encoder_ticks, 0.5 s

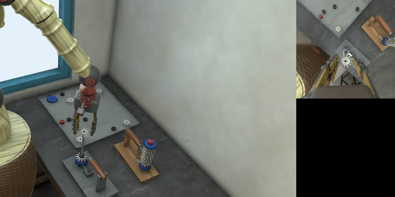R joints 25 0 14 130 1 36 -73, 364 -152 240, -1 1 -100, 74 -67 -1, 53. Torso joints 289. Base. Camera -174 -1085 1295, 53 58 -62, 81 -56 17
2333,2045,2213,3530,2059,2458,1212,53,289,0,0,2048

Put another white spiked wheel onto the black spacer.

2335,2058,2231,3535,2050,2421,1216,44,289,0,0,2048
